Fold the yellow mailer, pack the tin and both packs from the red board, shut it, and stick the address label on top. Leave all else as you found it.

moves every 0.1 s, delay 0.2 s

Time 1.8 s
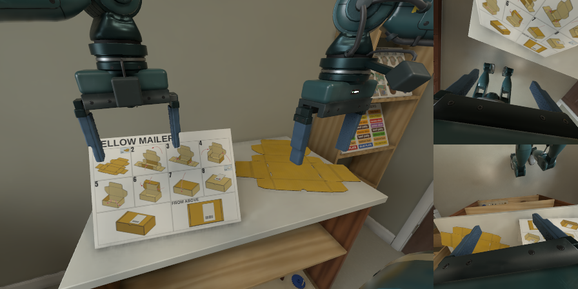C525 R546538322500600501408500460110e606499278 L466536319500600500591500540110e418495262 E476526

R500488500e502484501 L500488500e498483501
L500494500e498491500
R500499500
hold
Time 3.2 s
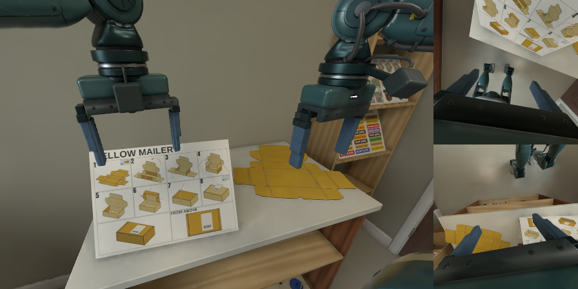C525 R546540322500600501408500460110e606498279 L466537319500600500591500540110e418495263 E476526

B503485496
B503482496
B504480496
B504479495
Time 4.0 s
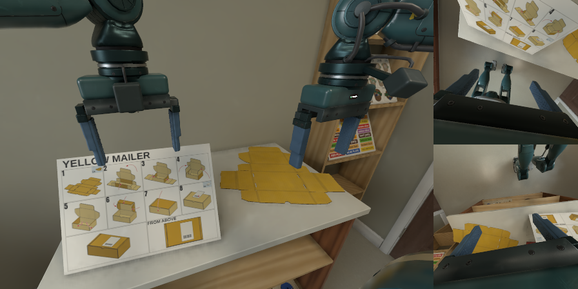C525 R546540322500600501408500460110e607498278 L466538319500600500591500540110e418495263 E476526

B505470493
B506469492
B506468492
B506467492
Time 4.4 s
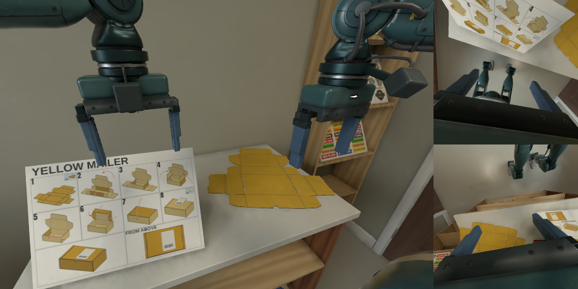C525 R546540322500600501408500460110e607498279 L466537319500600500591500540110e418495263 E476526

B507465492
B507464492
B507463492
B507463491
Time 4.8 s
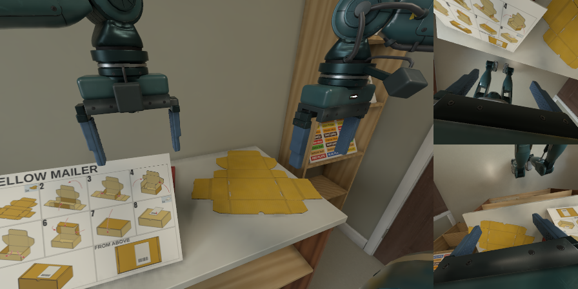C525 R546540322500600501408500460110e608498279 L466537319500600500591500540110e420495264 E476526

B507462491
B507461491
B507460491
B507460491
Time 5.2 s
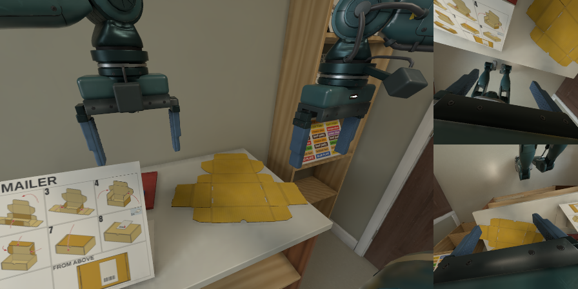C525 R546540322500600501408500460110e606498279 L466537319500600500591500540110e418495263 E476526

B507460490
B507460490
B508460491
B508460491
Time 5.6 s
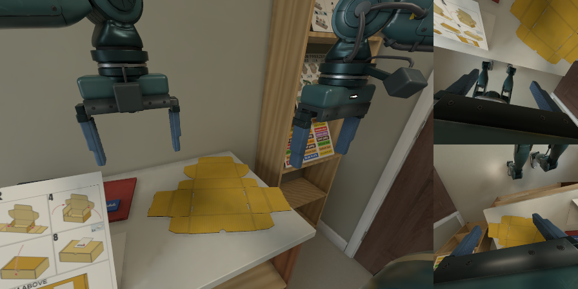C525 R546540322500600501408500460110e606498278 L466537319500600500591500540110e418495263 E476526

B507460491
B507460491
B507461491
B507462491
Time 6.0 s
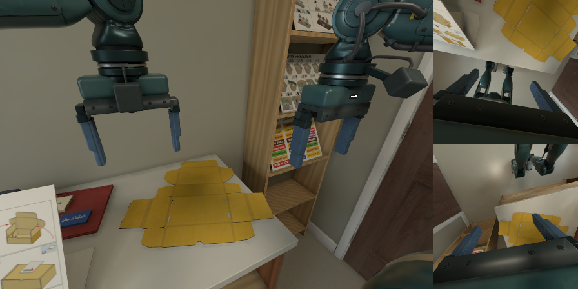C525 R546540322500600501408500460110e606498278 L466538319500600500591500540110e418495262 E476526

B507462491
B507463491
B507464491
B506465492
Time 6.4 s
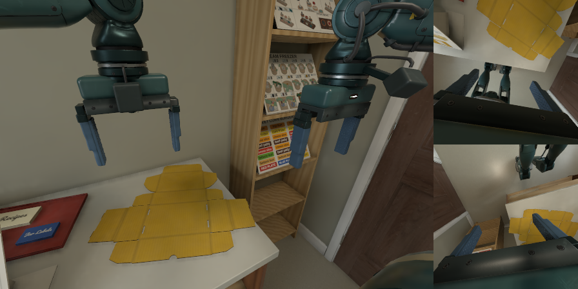C525 R546540322500600501408500460110e606498278 L466537319500600500591500540110e418495263 E476526

B506466492
B506467492
B506468492
B506470493
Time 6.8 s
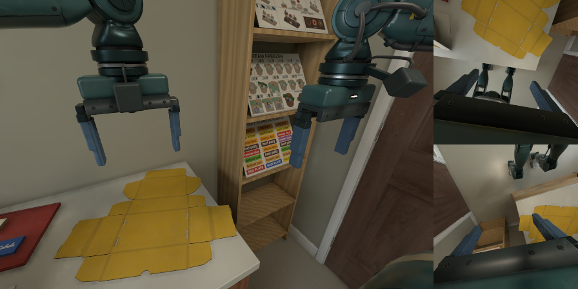C525 R546540322500600501408500460110e606498278 L466537319500600500591500540110e418495263 E476526

B505471494
B505473494
B505475494
B505476494
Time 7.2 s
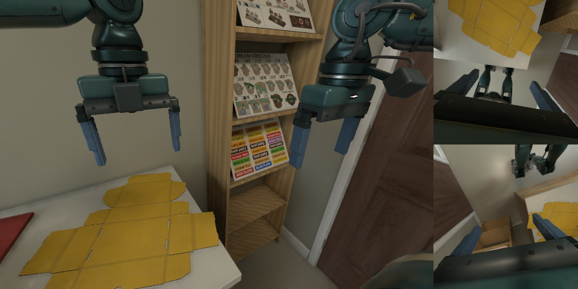C525 R546540322500600501408500460110e606498278 L466537319500600500591500540110e418495263 E476526

B504478495
B503480495
B503482496
B503484496
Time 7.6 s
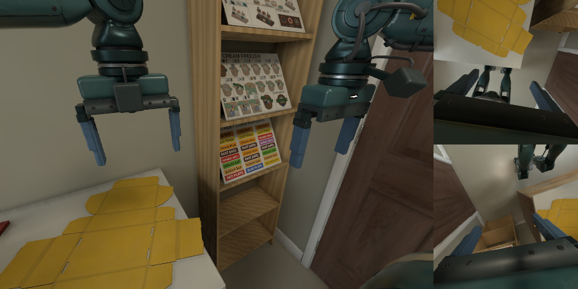C525 R546540322500600501408500460110e606498278 L466538319500600500591500540110e418495262 E476526

B503486497
B503488497
B502490498
B501492498
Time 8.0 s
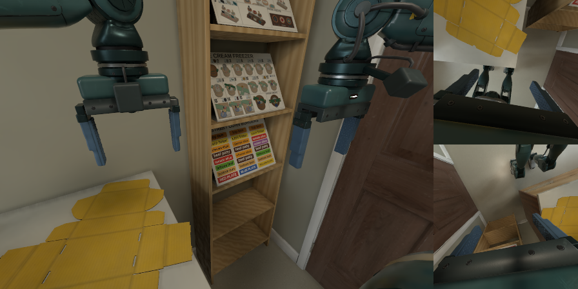C525 R546540322500600501408500460110e606498278 L466537319500600500591500540110e418495263 E476526

B501494499
hold
B500499500
hold
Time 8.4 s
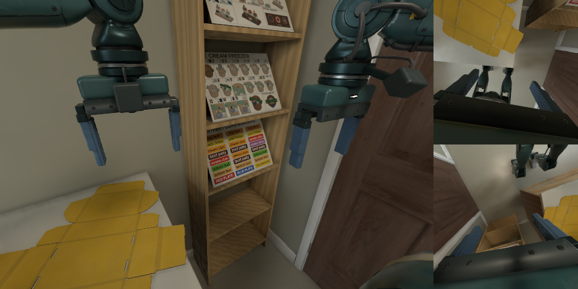C525 R546540322500600501408500460110e606498279 L466537319500600500591500540110e418495263 E476526

hold
hold
hold
hold
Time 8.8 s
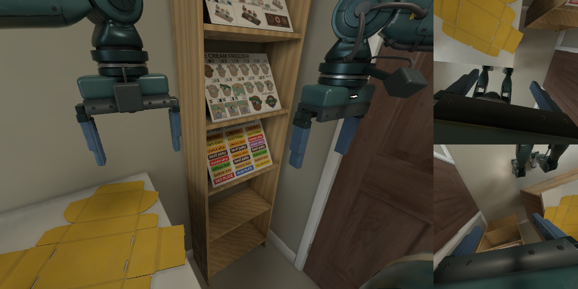C525 R546540322500600501408500460110e606498279 L466537319500600500591500540110e418495263 E476526

hold
E509509
E532532
E562562
E583583
E583584
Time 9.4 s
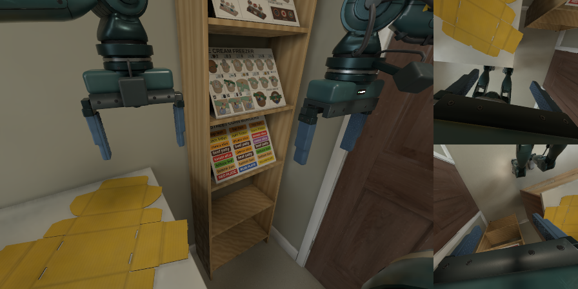C526 R548539322500600501408500462110e607498276 L468537320500600500592500539110e418494264 E477527

E561562
hold
hold
hold
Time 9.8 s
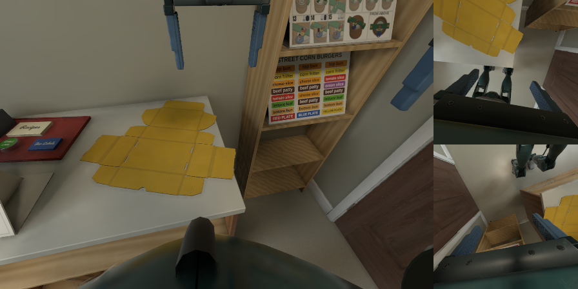C547 R578532302500600501400500496110e618490239 L502530328500600500600500504110e436487293 E497547

hold
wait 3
L500500501
L500501503501501499500
L501502507503502499500
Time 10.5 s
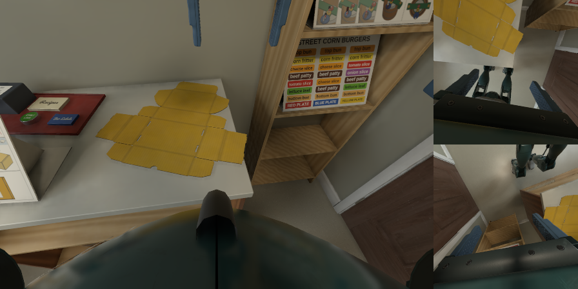C550 R581531299500600501400500501110e618489234 L506529329500600500600500499110e439486297 E500550

L502503512505504498500
L503504517507505497500
L503505521510506497500
L503505526512508497500
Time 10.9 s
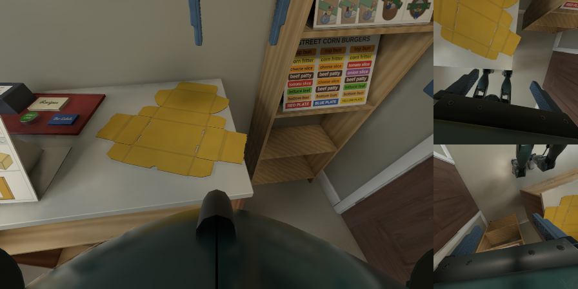C550 R581531299500600501400500501110e618489234 L507529332502600504600499496110e439487297 E500550

L503504530514510496500
L503503533516512496500
L504502536518514497500
L505499539521516498500
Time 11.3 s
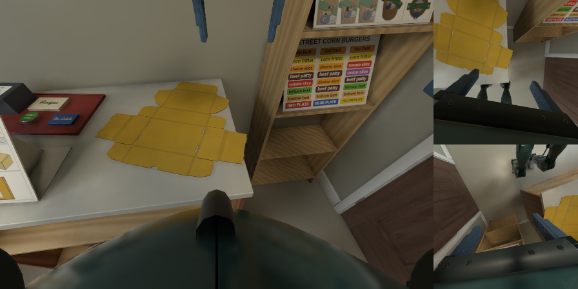C550 R581531299500600501400500501110e618489234 L508532343508598520598495483110e436489299 E500550

L506497540523518499500
L506493540525519500500
L506490540528521502500e487514507
L508487538530523504500e486516507
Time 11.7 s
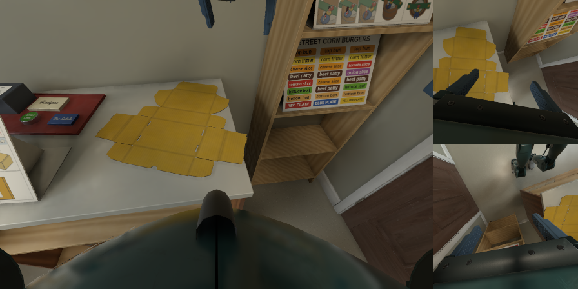C550 R581531299500600501400500501110e618489234 L510532360520587545591501459110e433492301 E500550

L509484534532524506500e486515506
L511481528534526508500e485514505
L512480521536527510500e485514504
L513480513538527513500e485516504
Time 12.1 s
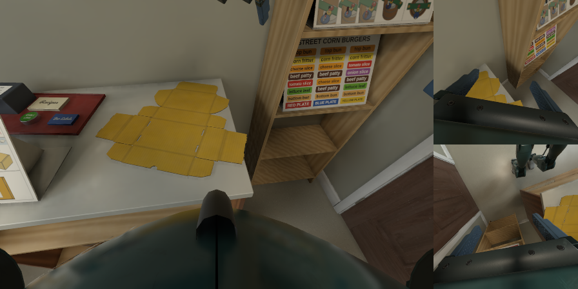C550 R581531299500600501400500501110e618489234 L514526376535563569572529437110e427499304 E500550

L513480506540526515500e485518504
L510480501541524516500e484517503
L505482498542522518500e483516501
L498484498542519520500e484515500
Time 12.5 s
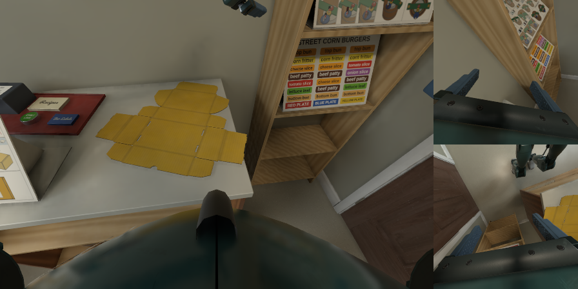C550 R581531299500600501400500501110e618489234 L520518382558529576535575444110e421505306 E500550

L490488501542515521500e483513498
L484492504541512523500e483511497
L480499504540510526500
L477509504538509528500
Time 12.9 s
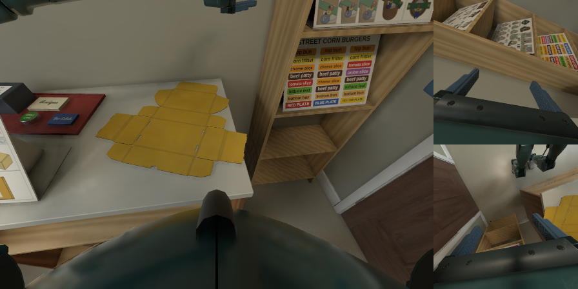C550 R581531299500600501400500501110e618489234 L519511382575503566498600497110e414511306 E500550

L475518504536509530500
L473527503534509531500e484511495
L470535504532509533500e484513495
L466542504529509535500e485510494
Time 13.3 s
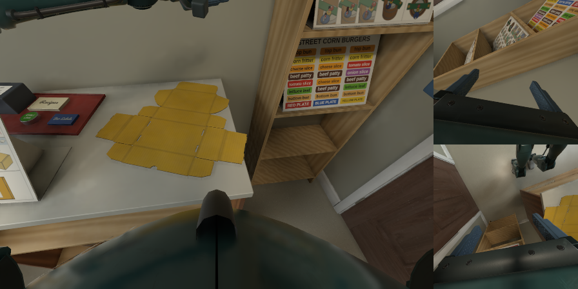C550 R581531299500600501400500501110e618489234 L511513383583500556467581549110e407514304 E500550

L462546505525509536500e486507493
L458550506522509536500e487507493
L453551506519509536500e487508493
L448552505515509535500e488506493
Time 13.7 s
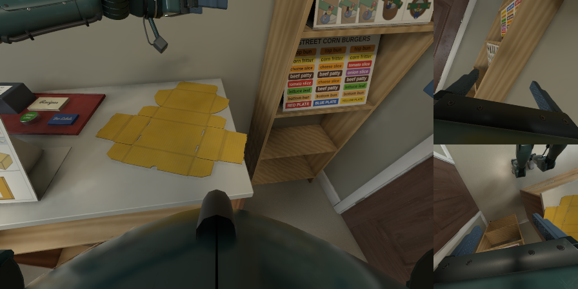C550 R581531299500600501400500501110e618489234 L495532385585523547449519584110e400519301 E500550

L445550505512509534500e489504492
L443547503509508533500e490504493
L441543502507507532500e490505493
L441539500505507530500e491506494
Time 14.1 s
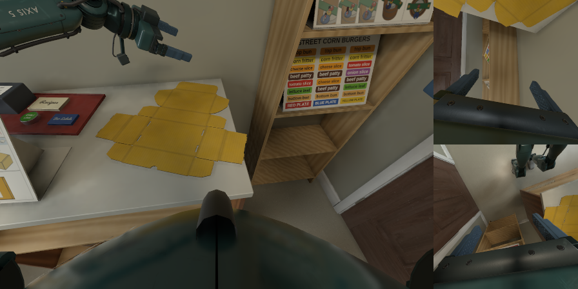C550 R581531299500600501400500501110e618489234 L472555387571554545464473589110e394522298 E500550

L442535498502507528500e493506496
L445529497500506526500e494505496
L449524496500505523500
L453521495499504521500
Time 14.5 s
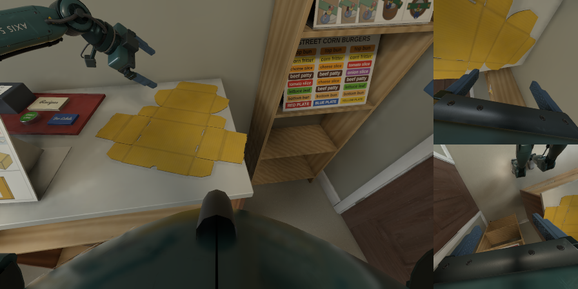C550 R581531299500600501400500501110e618489234 L446572387546578543492455589110e390525295 E500550

L458517495498503518500e496501496
L465512495498502515500e496504497
L471510495498502512500
L477507496498502509500
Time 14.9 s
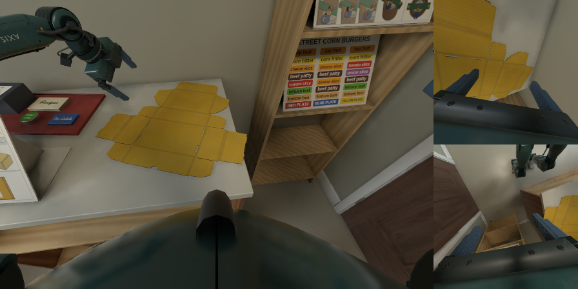C550 R581531299500600501400500501110e618489234 L425581385522589540512457589110e388526293 E500550

L484505497498501507500
L491502498
hold
hold
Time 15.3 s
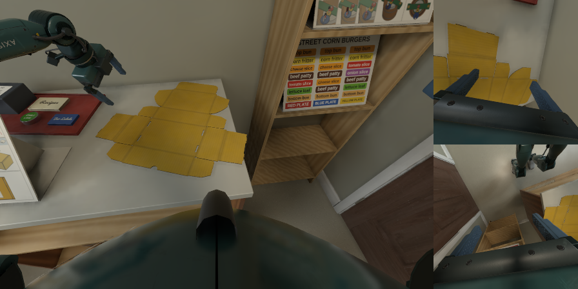C550 R581531299500600501400500501110e618489234 L415585384510593537521462590110e386527292 E500550

hold
hold
R502501501500502501500
R505502502501505502500
R509503504502508504500
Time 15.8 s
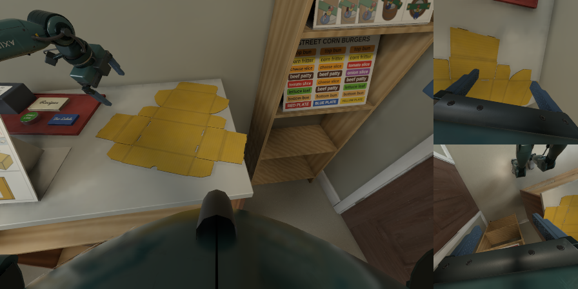C550 R581531299500600501400500501110e618489234 L414585383509593536521463590110e386527292 E500550

R512504506503511505500
R515507508503514506500
R517510509502517508500
R518513511502519510500e515528498
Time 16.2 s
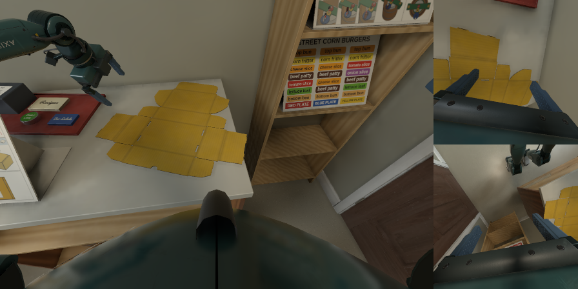C550 R584532300496600503401495510110e621494233 L414585383509593536521462590110e386527292 E500550

R519516513502521511500e516533499
R519521515501523512500e514535502
R517526517499524513500e513538504
R513531520497525514500e512541509
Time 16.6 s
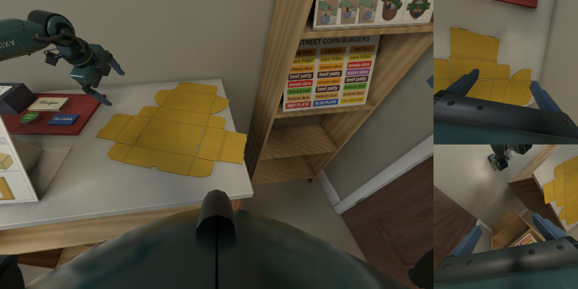C550 R593538305482598510411479540110e627505232 L414585383509593536521462590110e386527292 E500550

R508535523495525514500e510542514
R501539526493523514500e508545519
R493542529492522514500e504544526
R484543532490521512500e500544531
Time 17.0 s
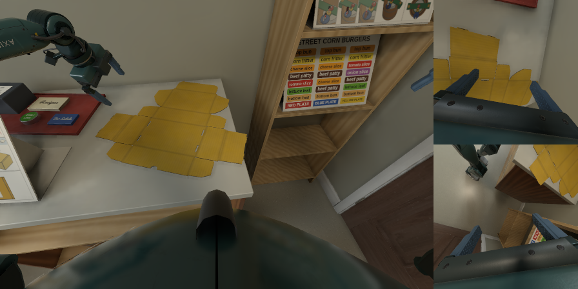C550 R599551314466593516438465570110e632523235 L414585383509593536521462590110e386527292 E500550

R475544533488519511500e495541536
R465542535487517509500e490535541
R456540535487515506500e485531545
R449537534487514503500e480525548
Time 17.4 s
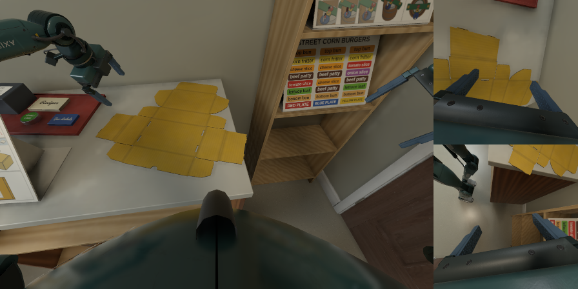C550 R593570328453587515470469590110e632543248 L414585383509593536521462590110e386527292 E500550

R444533532488512500500e476518549
R440528530490510497500e472511550
R438524526492509494500e468506549
R439520523494509491500e466499546
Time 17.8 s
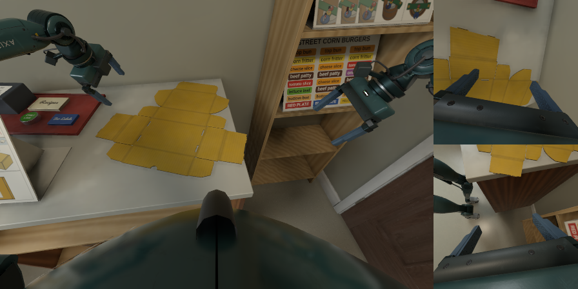C550 R571587343450586507492487599110e623554270 L414585383509593536521462590110e386527292 E500550

R443515520496509489500e464491544
R447511518499508488500e462486541
R452509517502507487500e461484536
R457506516504507487500e461482531
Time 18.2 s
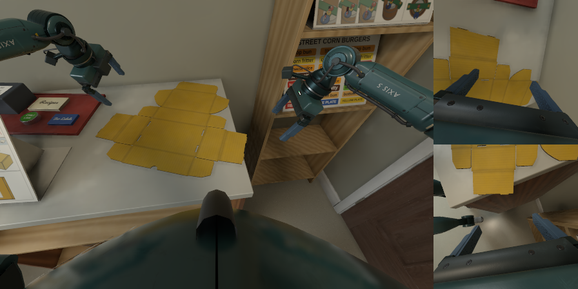C550 R545596353462592503504498600110e608554291 L414585383509593536521462590110e386527292 E500550

R463503515506507487500e464479525
R469500514508507488500e464478522
R474498513509506489500e467478517
R479496513510505490500e470480513
